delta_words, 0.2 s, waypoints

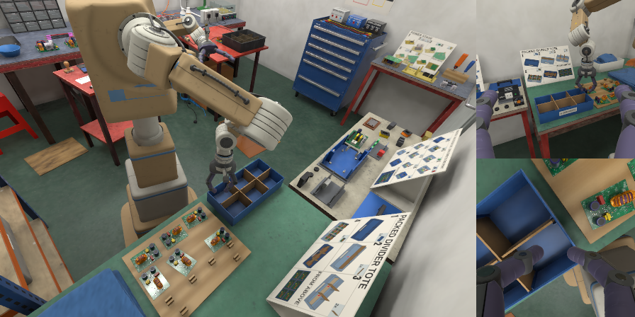R 17 702 526, 0 99 -13, -99 -2 -12, 26, tips 0 -21 146, 0 21 147. L -42 426 1013, 43 7 -90, -90 1 -43, 126, tips 0 75 146, 0 -74 147. Base. Camera 812, 8 71 70, 99 -12 0

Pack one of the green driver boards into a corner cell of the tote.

R left 29 down 1 near 23 tipaway 2 cw 17 close 1t500500500i500500500 L right 0 B500500500
